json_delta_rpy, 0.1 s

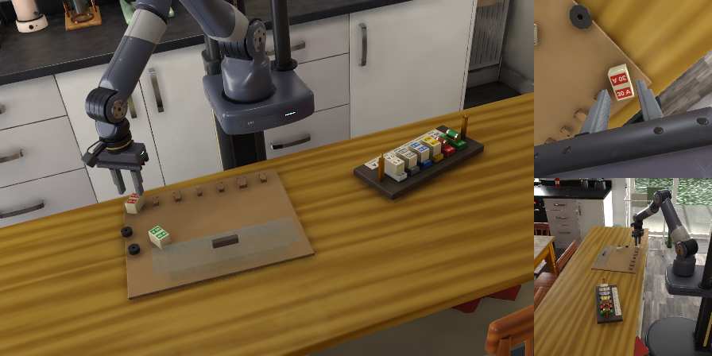R 400 -396 65, 0 -1 -100, -53 -85 1, 36. Base. Camera 1523 -341 823, -79 20 -58, 30 95 -9

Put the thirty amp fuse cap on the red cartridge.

{"arm": {"position": {"x": 0.0, "y": 0.6, "z": 0.1}}}
